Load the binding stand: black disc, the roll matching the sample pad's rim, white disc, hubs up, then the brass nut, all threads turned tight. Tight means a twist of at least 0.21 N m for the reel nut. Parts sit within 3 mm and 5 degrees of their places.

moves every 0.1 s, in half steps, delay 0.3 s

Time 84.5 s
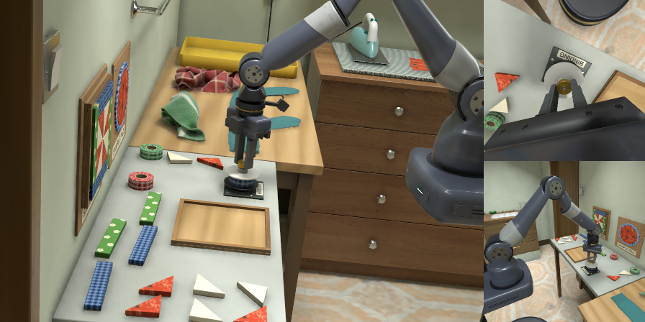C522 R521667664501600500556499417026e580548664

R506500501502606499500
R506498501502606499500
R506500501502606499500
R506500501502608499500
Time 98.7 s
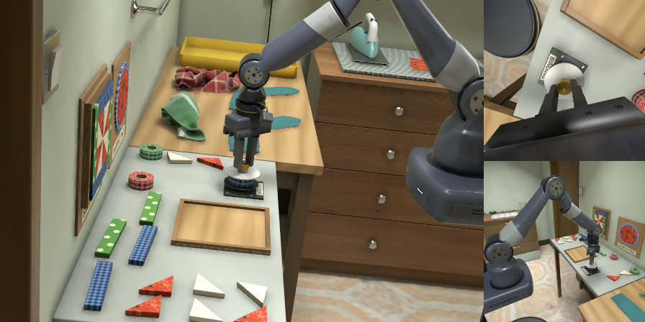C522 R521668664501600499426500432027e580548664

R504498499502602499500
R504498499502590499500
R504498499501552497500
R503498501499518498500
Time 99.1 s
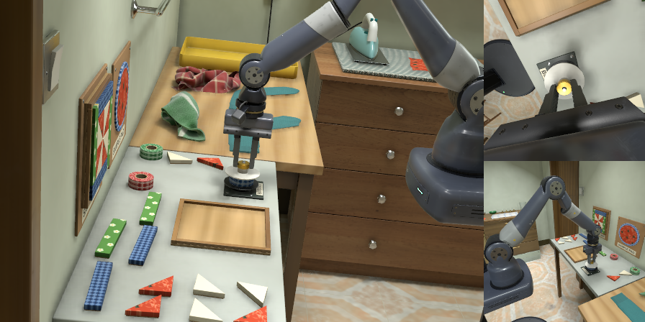C522 R521668664500600500400500503027e580548664

hold
hold
R503498501500548500500
R504498499500592500500
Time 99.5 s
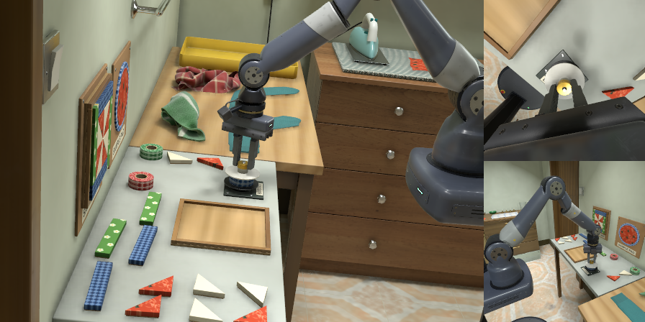C522 R521668664501600500410501543027e580548664

R504498499500608500500
R504498499502602499500
R504498499499568498500
hold
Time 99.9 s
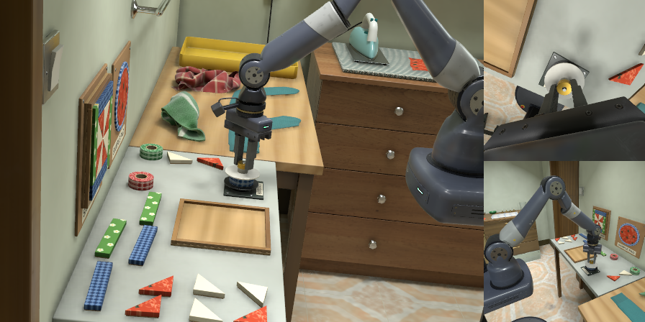C522 R521668664500600500436500577027e580548664

R502498499500504500500
hold
hold
R502498499500500500519
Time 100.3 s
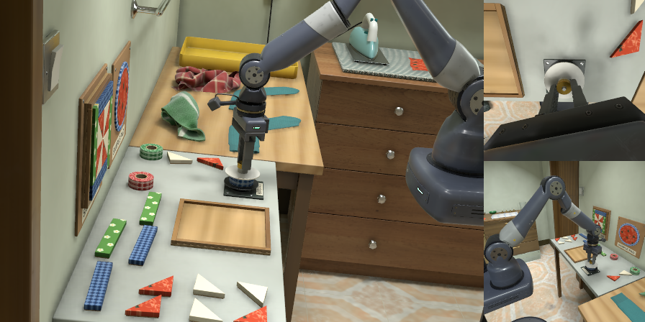C522 R521668664501600500471501596027e580548664

hold
hold
hold
hold
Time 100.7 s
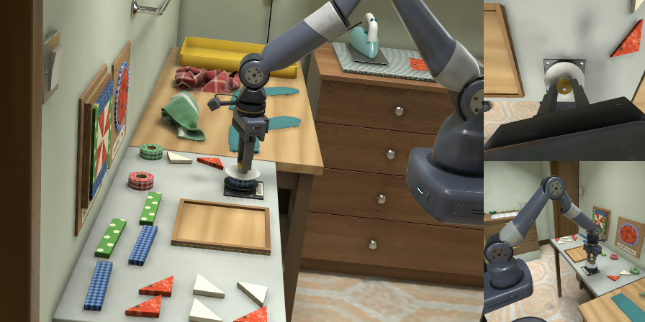C522 R521668664501600500471501596035e580548664

hold
R501482502
R504462502
R510434500
R519414499
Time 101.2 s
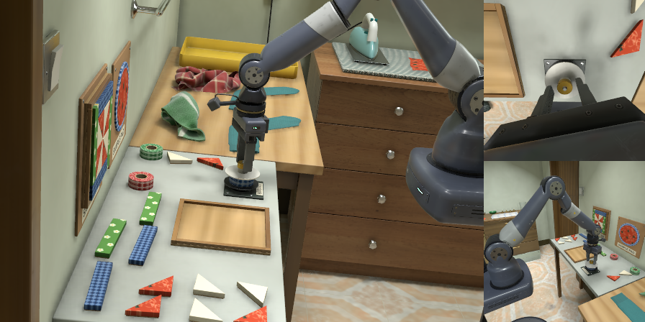C522 R521667664501600500471500596045e580548663

R534416501
R549432501
R553452500
R548472499
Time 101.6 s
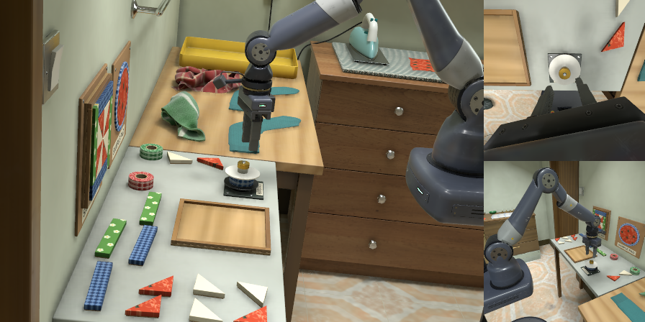C522 R523654664501600500471500596045e587540663

R536486500
R523492501
hold
R503498501
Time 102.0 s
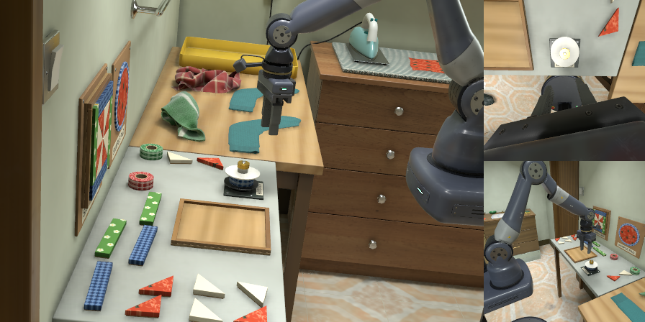C522 R534643664501600500471500596045e599531663

hold
hold
hold
hold
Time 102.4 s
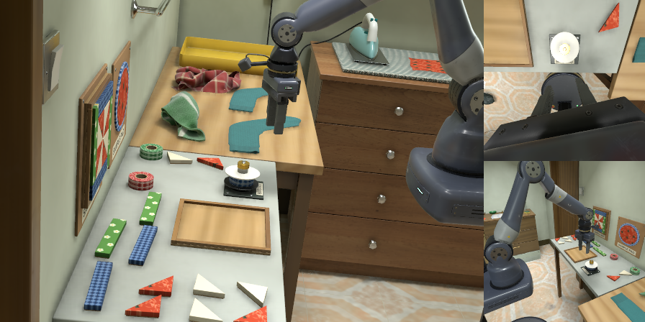C522 R536642664501600500471500596045e601530663

hold
hold
hold
hold
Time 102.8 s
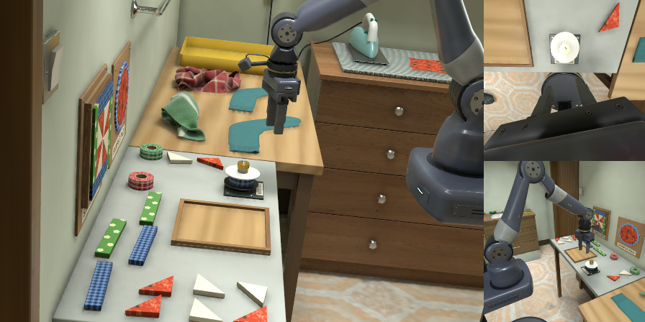C522 R536642664501600500471500596045e601530663

hold
hold
hold
hold
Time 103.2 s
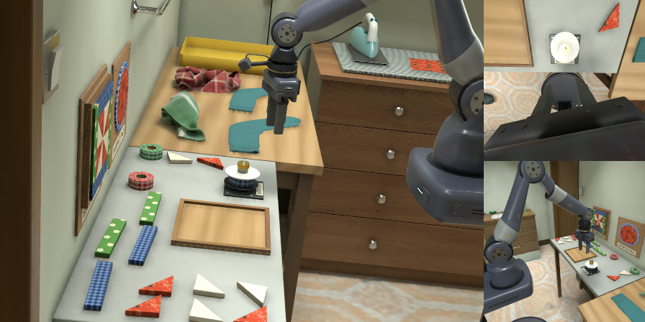C522 R536642664501600500471500596045e601530663

done
